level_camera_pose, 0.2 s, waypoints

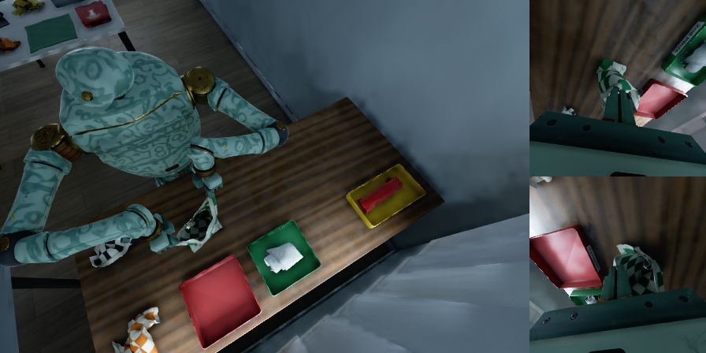R -317 842 143, 19 98 -9, -47 17 86, 2. L -199 798 302, -6 96 -28, 68 -17 -72, 2. Base. Camera 1005, 0 91 42, 100 0 0
R421710286519598491453517586002 L450700325494596472568483428002 B500500500

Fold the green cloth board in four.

R417703284525596489446524581003 L453695324494594467560477424003
